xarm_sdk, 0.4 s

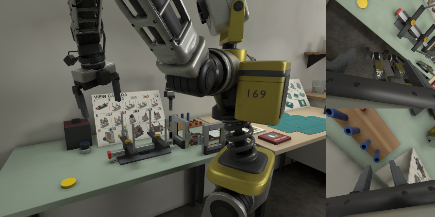R 536 -403 144, -1 2 -100, -60 80 2, 40. L 322 275 321, 13 -23 -97, -1 -97 23, 110. Base. Camera -161 613 450, 58 -78 -24, -80 -60 -1
right.set_servo_cartesian([536.3, -402.8, 144.0, 178.9, 0.2, -143.0])
right.set_gripper_position(311)
left.set_servo_cartesian([322.4, 275.4, 321.4, 166.8, -7.3, 0.9])
left.set_gripper_position(850)
base.move(0.0, 0.0, 0.0)

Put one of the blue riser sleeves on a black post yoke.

right.set_servo_cartesian([543.1, -410.4, 127.0, 180.0, 0.1, -145.0])
left.set_servo_cartesian([322.1, 275.5, 321.3, 166.8, -7.2, 0.9])
base.move(-0.2, 0.1, 0.0)
